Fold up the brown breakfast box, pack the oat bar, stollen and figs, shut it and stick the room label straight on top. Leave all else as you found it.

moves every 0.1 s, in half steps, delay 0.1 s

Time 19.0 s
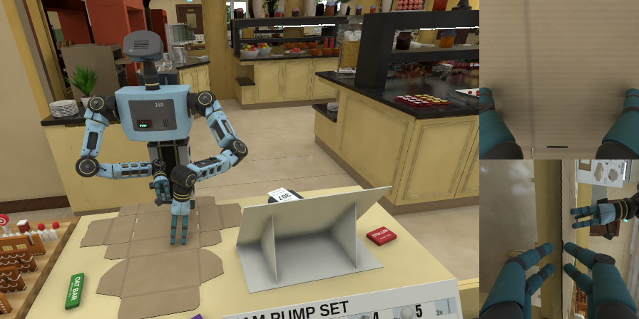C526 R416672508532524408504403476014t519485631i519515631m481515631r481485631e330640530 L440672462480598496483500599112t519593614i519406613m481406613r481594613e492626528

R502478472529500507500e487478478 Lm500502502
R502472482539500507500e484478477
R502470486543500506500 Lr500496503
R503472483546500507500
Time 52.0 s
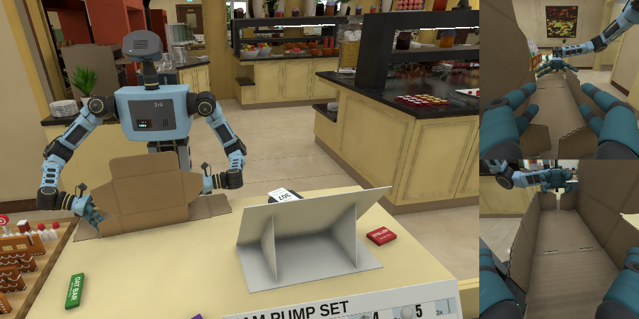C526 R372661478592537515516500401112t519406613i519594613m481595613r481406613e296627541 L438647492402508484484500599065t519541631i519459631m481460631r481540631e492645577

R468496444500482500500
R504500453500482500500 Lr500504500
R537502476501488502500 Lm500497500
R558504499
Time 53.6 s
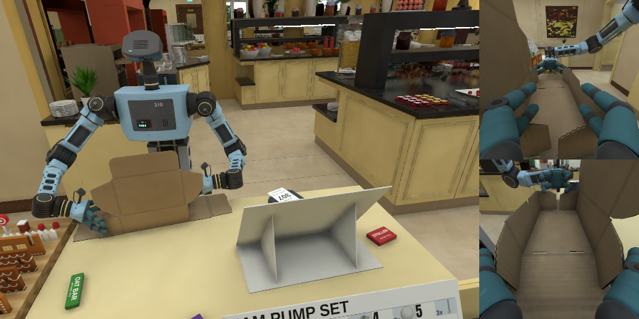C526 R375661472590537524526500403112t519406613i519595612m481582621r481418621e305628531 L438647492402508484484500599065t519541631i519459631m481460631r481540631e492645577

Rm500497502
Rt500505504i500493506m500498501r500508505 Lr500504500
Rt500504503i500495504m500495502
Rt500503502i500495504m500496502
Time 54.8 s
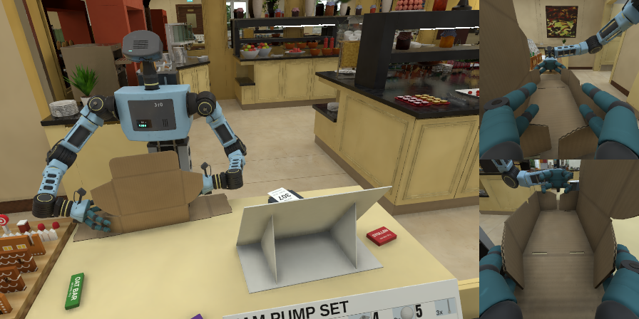C526 R375661472590537524526500403112t519419622i519580623m481571627r481429627e305628531 L438647492402508484484500599065t519541631i519459631m481460631r481540631e492645577

R503500505t500507503i500490504m500491504r500510504 Lm500495500
Rt500509505i500488506m500489506r500513506
Rt500510505i500487506m500486505r500515506
Rt500508504i500489505m500488504r500514505
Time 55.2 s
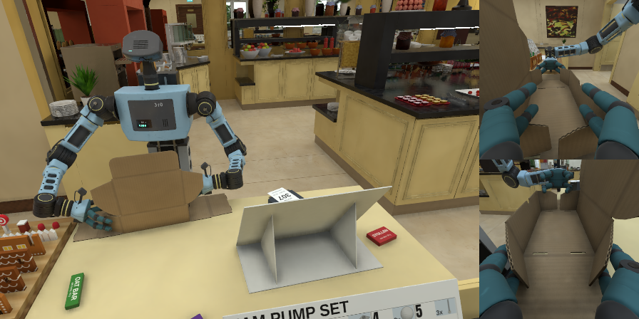C526 R376661472590537524526500403112t519427626i519572627m481564631r481435630e305628531 L438647492402508484484500599065t519541631i519459631m481459631r481540631e492645577

Rt500504502i500493503m500493502r500508503 L503500500500500500500
R502500499t500511505i500487505m500489500r500513500
Ri500488505m500490500r500512500 Lm500497500
hold
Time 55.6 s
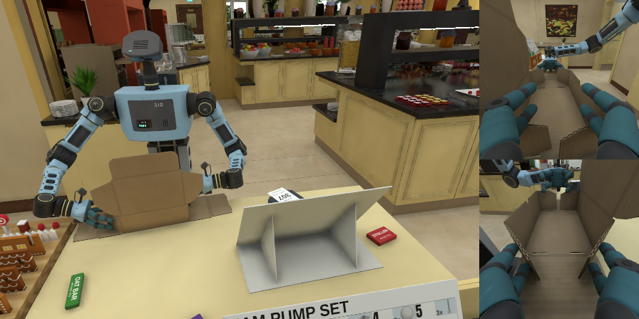C526 R376662472590537524526500403112t519436630i519564631m481553633r481447633e305628531 L438646492402509485485500599065t519541631i519459631m481457631r481542631e493645577

Ri500491503m500496500r500505500
Rt500505501m500497500 Lm500500501
Rr500502500 Lr500501500
hold
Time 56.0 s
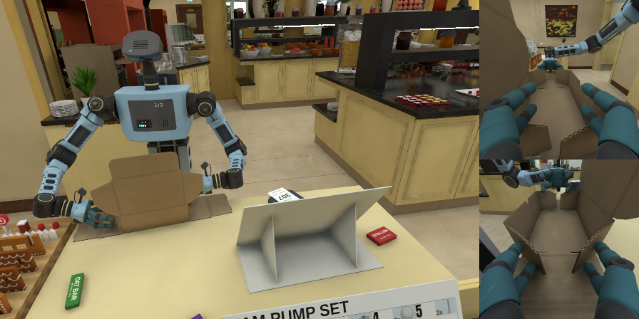C526 R376661472590537524526500403103t519440632i519559633m481547633r481454633e305628531 L438646492402508485485501599065t519541631i519459631m481457631r481543631e493645577

Rt500504501i500493501m500498500r500502500 Lm500501500r500500499
Rr500502499 L500504500
R500500507500502500500m500498499 L502508499m500502500r500499500
R500498514500504500500t500504500 L503516498501498504500
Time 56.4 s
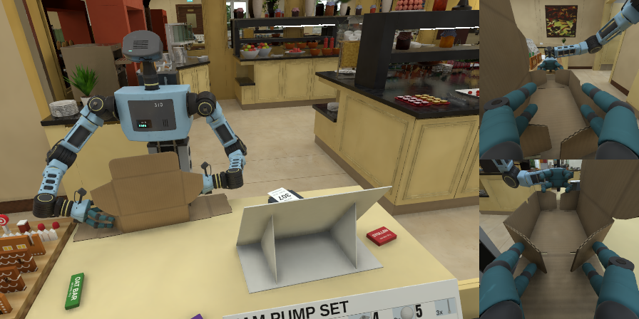C526 R376661472590537524526500403099t519441632i519557633m481545633r481456633e305628531 L438646492402508485485501599065t519541631i519459631m481458631r481542630e492645577

R499498520498506501500t500505500i500494500m500498499r500501499 L503518498
R499498520500506500500t500504500i500493500m500498500r500502500 L502516499501498504500m500500499
R500500517500506500500t500504500i500492500m500497500r500504500
R502500513t500504500i500492500m500496500r500504500
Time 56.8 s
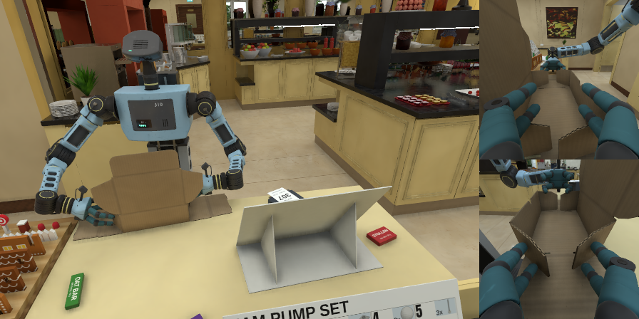C526 R375661475590538521523500403091t518446632i519553633m481543632r481458632e302628534 L438647492402507484484500599065t519541631i519459631m481462631r481539631e492645577

R501500512500504500500t500504500r500504500 Lm500496499
R501500512500506500500t500505500i500493500m500496499r500504499 L503514500m500495500
R500500514t500505500i500493500m500496499r500504499 Lm500494500r500503500
R500500514500504500500t500506499i500493499m500495499r500505499 Lm500494500r500504500
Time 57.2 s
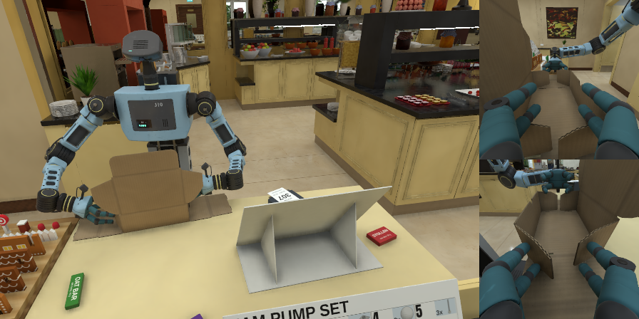C526 R375661477591537518520500402081t518451632i519548632m481539632r481462632e300628537 L438647492402507484484500599065t519541631i519459631m481463631r481538631e492645577

R499500513501504502500t500506499i500492499m500495499r500505499 Lm500493500
R501500512501506502500t500506499i500492499m500494499r500506499 Lr500505500
R508500511t500507500i500491499m500493499r500507499 Lm500493500
R521500510t500508500i500491499m500493499r500508499 Lr500506501
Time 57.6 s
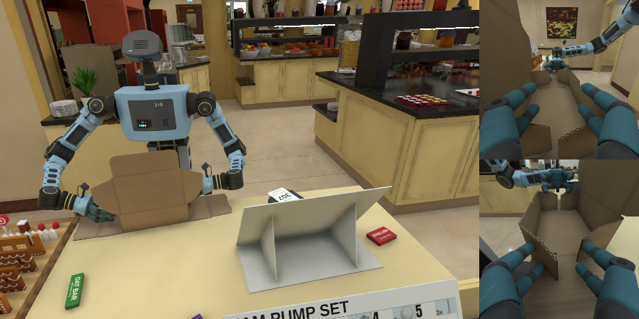C526 R374661479591538516517500401068t518457631i519541631m481533631r481468630e298628540 L438647492402507484484500599065t519541631i519459631m481461631r481538631e492645577

R535500508t500508499i500491499m500493499r500507499
R545500508t500507499i500491499m500493499r500507499 Lr500506500
R550500509t501505500m500501501r500498501 Lm500494500
R552500508t501505501i500494500m500502501r500497501
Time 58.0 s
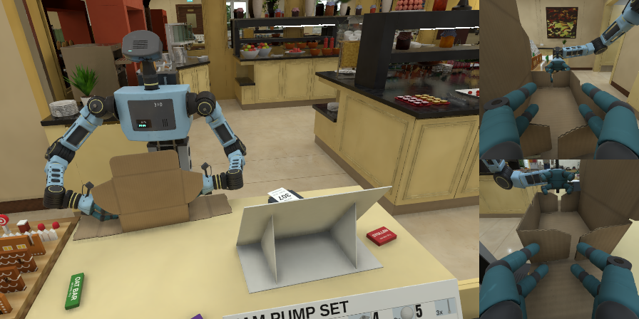C526 R379661481591538515517500401051t518465630i519532630m481525630r481476629e298629541 L438647492402507484484500599065t519541631i519459631m481460631r481540632e492645577

R552500508t500500501i500499500m500505501r500494501 Lr500506499
R552500508t500497501i500503501m500506501r500494501
R541500506t500495500i500505500m500506500r500493500 Lm500496499
Ri500505500m500506500r500494500 Lr500504500
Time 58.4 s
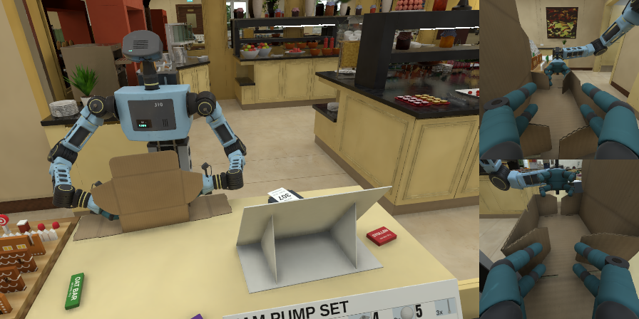C526 R387661482591538515517500401047t518468631i519530631m481530631r481470631e301631540 L438647492402507484484500599065t519541631i519459631m481458632r481542631e492645577

Rt500496500i500505500m500505500r500495500 Lm500497499r500503500
Lr500502500
Rt500497500m500503500r500497500 Lr500501500
Ri500504501 Lm500498500
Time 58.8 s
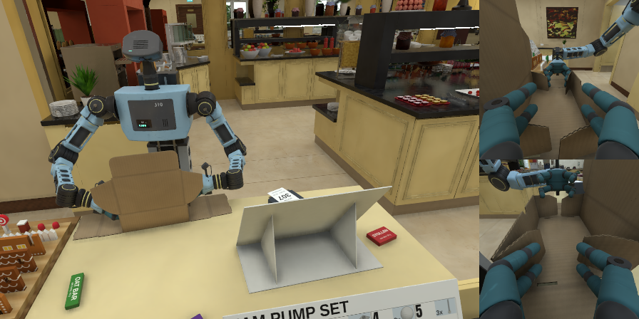C526 R389661482591538516517500401052t519465631i519533630m481535631r481465631e302631539 L438647492402507484484500599065t519541631i519459631m481458631r481543631e492645577

Rt500497500i500504501 Lr500499500
hold
Rm500501500 Lm500498500
Lm500498500
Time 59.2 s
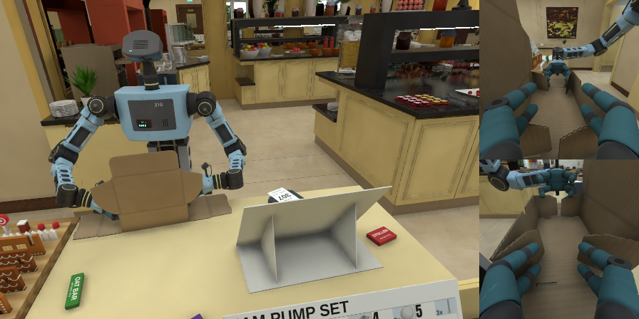C526 R389661482591538515517500401056t519464631i519536631m481537631r481463631e302631539 L438647492402507484484500599065t519541631i519459631m481459631r481542631e492645577

R503500500 Lr500499500
R506500498t500496501i500504501m500503501r500497501 Lm500498500
R514500495500498500500t500487502i500513502m500512502r500488502
R521500492500494500500t500481501i500523501m500522501r500478501 Lm500498500
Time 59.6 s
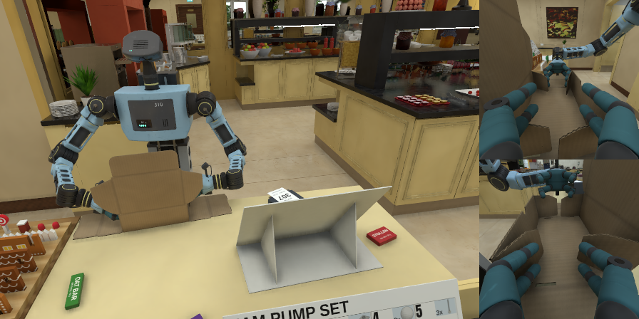C526 R389661482591538515517500401060t518462632i519538632m481539631r481461631e302631539 L438647492402507484484500599065t519541631i519459631m481459631r481540631e492645577

R526500492500494500500t500480499i500523499m500522499r500477499
R525502490500494500500t500481498i500520497
R525500490500494500500t500485497i500516496r500489498 Lm500498500
R523500491500494500500t500488497i500512496 Lr500502501
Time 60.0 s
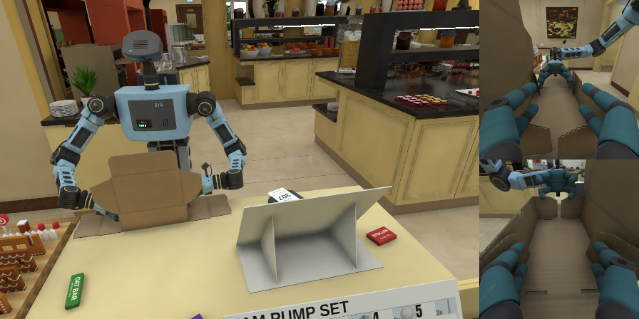C526 R393661481591537519520500402105t518439632i519560632m481561631r481439632e305632536 L438647492402507484484500599065t519541631i519459631m481460631r481540631e492645577

R526500492498492501500i500509497r500498500
R521502495498496501500m500501500
R515502504498502501500t500498500i500504499m500499501r500502501 Lr500501500
R508500511500506500500t500505501i500495501m500493502r500508502
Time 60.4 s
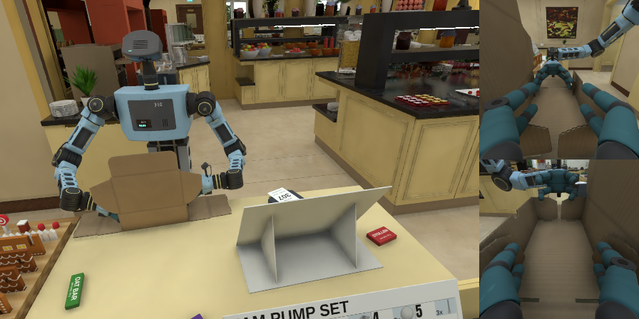C526 R396661479590537522524500403112t518434631i519563632m481563631r481436631e309633533 L438647492402507484484500599065t519541631i519459631m481458631r481542632e492645577

R504500517500508500500t500509502i500488503m500487503r500514503 Lm500500501
R501500519500510500500t500512503i500480504m500481504r500520504 Lm500499500r500499500
R498500518500510500500i500485502m500487502r500514502
R498500514500508500500t500502500i500496500m500497500r500503500
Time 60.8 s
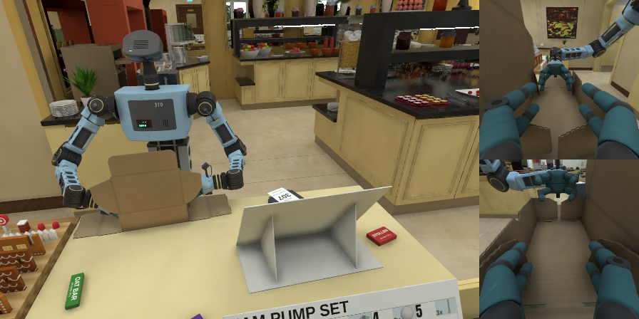C526 R396661482591538517519500402087t518446634i519549635m481548635r481451635e306633536 L439647492402507484484500599065t519541631i519459631m481461631r481539631e492645577

Rt500497499i500506499m500506499r500494499 L502514499r500503499
Rt500493498i500510499m500510499r500490499
Rt500492498i500510498m500510498r500491498
Rt500492498i500509498m500508498r500492498 Lm500496500r500503500
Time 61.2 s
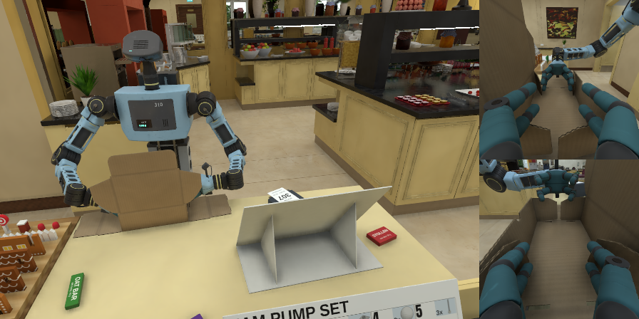C526 R396661483592537515516500401088t518447634i519551635m481552634r481447634e304633539 L439647492402507484484500599065t519541631i519459631m481461631r481540631e492645577

Rt500493498i500507498m500506498
Rt500494498i500506498m500504499r500495499
Rt500494498m500503499 Lr500503500
Ri500504499r500496499 Lm500496499
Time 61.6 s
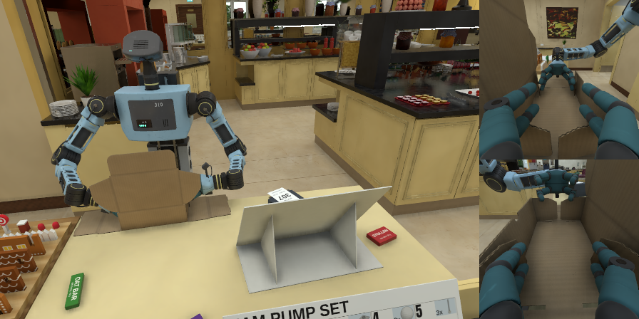C526 R396661483592537515516500401099t518443633i519558633m481559632r481442633e304633539 L439647492402507484484500599065t519541631i519459631m481460631r481540631e492645577

Rm500502500
Ri500503499 Lm500496499
Rm500501500 Lm500496500r500502501
Lm500496500
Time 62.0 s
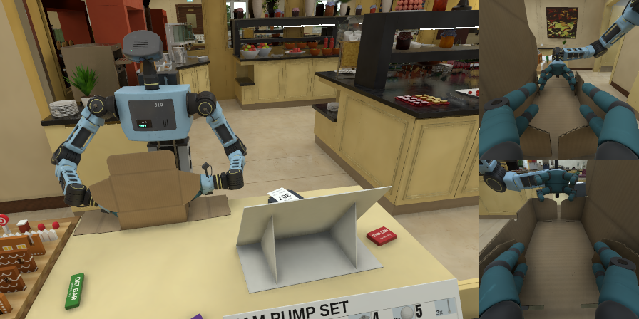C526 R396661483592537515516500401103t518441632i519560632m481561632r481440632e304633539 L439647492402507484484500599065t519541631i519459631m481460631r481541631e492645577

Rt500503500i500492501m500488501r500509501 Lm500496500
R496502498t500513502i500477503m500474502r500523502 Lr500502500
R495502496t500523502i500463501m500461500r500537500
R494502495500498500500t500524501i500463497m500462496r500538497
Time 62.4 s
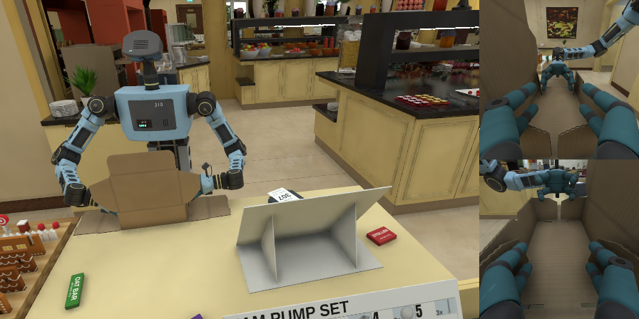C526 R395661483592537515516500401081t518449634i519546634m481545634r481454634e304633539 L439647492402507484484500599065t519541631i519459631m481459631r481540632e492645577

R495500493t500520497i500471493m500470492r500530493
R495500493t500528490i500469484m500469484r500532484
R490500492501498502500t500521492i500483490m500484491r500517490
R478500493t500506497i500500499m500502500r500499499e489490495
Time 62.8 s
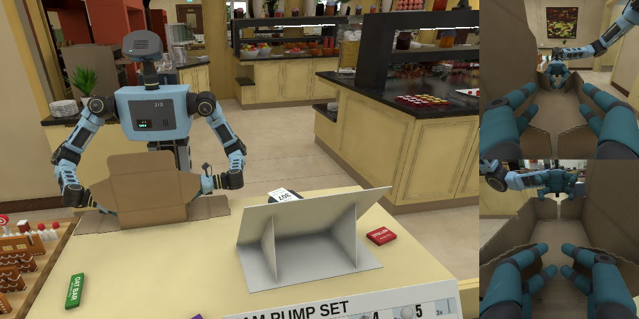C526 R394661482591537516517500401007t518482628i519506625m481506624r481494625e304633538 L439647492402507484484500599065t519541631i519459631m481459631r481540631e492645577

R468500493t500492503i500515506m500512505r500489504e484488499
R463502492t500488504i500518507m500514505r500486505e483488504
R460500491t500490503i500515505m500513504r500487504 Lm500497500r500504499
R461500493t500493501i500512502m500511502r500489502 Lm500497501
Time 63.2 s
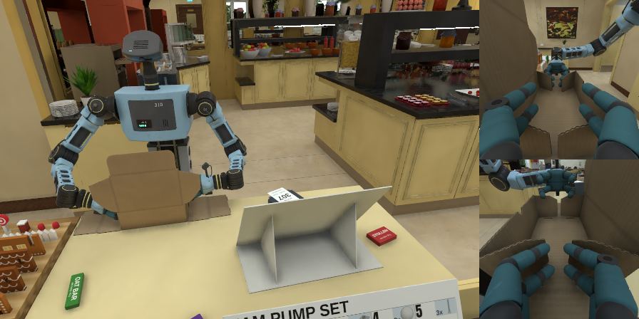C526 R389661481591538517518500402023t518478630i519517629m481517629r481483629e302631538 L439647492402507484484500599065t519541631i519459631m481459631r481540631e492645577

R455498492i500508501m500508501r500492501
R443492488t500497500i500506501m500506501r500494501
R425486487497500500500t500497501i500504501m500504501r500496501
R402480485494498499500t500496501i500506501m500506501r500494501
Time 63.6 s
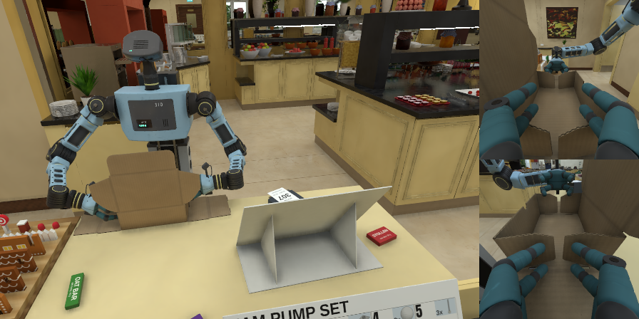C526 R380660479591538516518500402038t518472630i519526630m481526630r481474630e300629539 L439647492402507484484500599065t519541631i519459631m481459632r481540631e492645577

R395478490487496499500
R405482500474494498500
R425490511463490496500 Lm500498499r500504500
R439496518456488496500
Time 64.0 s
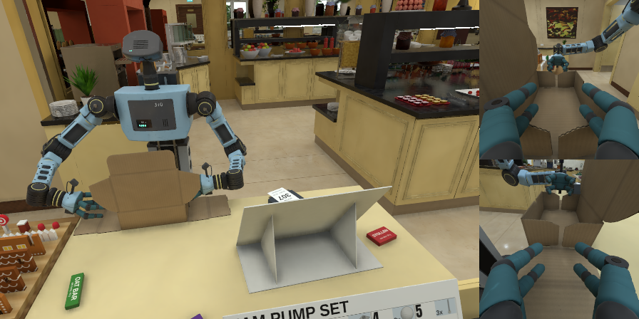C526 R363657478591539514520490402046t518469631i519531631m481531631r481469631e294625542 L439647492402507484484500599065t519541631i519459631m481459632r481540631e492645577

R448498519453488496500
R452498522453488496500e470478538
R453498523453488496500
R451500524453488496500
